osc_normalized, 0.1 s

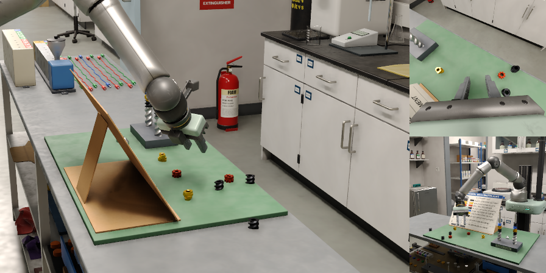R 657 -198 103, 51 42 -75, 64 -77 0, 35. Base. Camera 97 -1693 661, 35 88 -32, 93 -36 1

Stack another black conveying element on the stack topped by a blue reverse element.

[0.050, -0.124, -0.046, 0.006, -0.008, 0.003, 0.37, 0.000, 0.000, 0.000]
